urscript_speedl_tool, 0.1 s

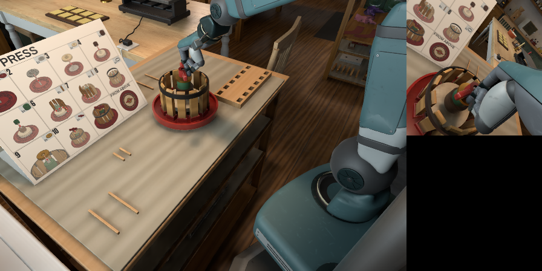R -37 404 702, -1 100 1, -69 -1 73, 0, tips 21 44 80, 16 53 126, 6 43 75. Base. Camera 572, 0 68 73, 100 0 0

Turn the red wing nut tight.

speedl(in_tool([0.072, 0.129, -0.005, 0.10, -0.02, -0.18]), a=5)
rq_move(255)
set_thumb([0.000, 0.000, 0.000])
set_index([0.000, 0.000, 0.000])
set_middle([0.000, 0.000, 0.000])
set_base([0.000, 0.000, 0.00])
